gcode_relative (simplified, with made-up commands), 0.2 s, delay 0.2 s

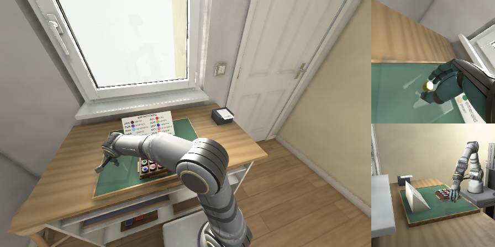R 436 355 71, 2 1 -100, 80 60 3, 30, tips 13 18 105, 18 61 105, 3 61 105. Base. Camera 22 135 569, 75 -22 -63, -28 -96 0

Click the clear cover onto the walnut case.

G91 G1 X0.0 Y0.0 Z0.0 A0.0 B0.0 C0.0 S13.9
M100 (thumb) 0.2 3.5 0.0
M100 (index) 0.0 -3.9 0.0
M100 (middle) 0.0 -4.1 0.0
